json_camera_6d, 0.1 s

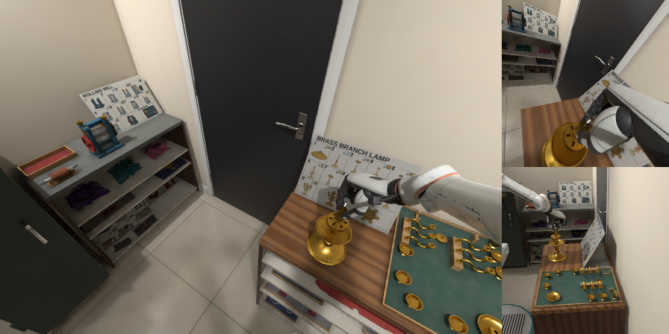R 299 142 707, -18 73 66, -15 -68 72, 3, tips 21 49 176, 22 83 177, 10 64 89, -15 60 80, -31 60 72. Base. Camera 1591, 0 -75 -67
{"arm": {"position": [0.299, 0.142, 0.707], "rotation": [-0.972, -0.029, -0.234, -0.152, -0.682, 0.715], "gripper": 0.003, "thumb": [0.021, 0.049, 0.176], "index": [0.022, 0.083, 0.177], "middle": [0.010, 0.064, 0.089], "ring": [-0.015, 0.060, 0.080], "little": [-0.031, 0.060, 0.072]}, "base": [0.000, 0.000, 0.000]}

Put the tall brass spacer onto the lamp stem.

{"arm": {"position": [0.299, 0.145, 0.708], "rotation": [-0.972, -0.028, -0.232, -0.151, -0.683, 0.715], "gripper": 0.000, "thumb": [0.021, 0.050, 0.175], "index": [0.022, 0.082, 0.177], "middle": [0.010, 0.064, 0.089], "ring": [-0.015, 0.061, 0.079], "little": [-0.031, 0.060, 0.072]}, "base": [0.000, 0.000, 0.000]}
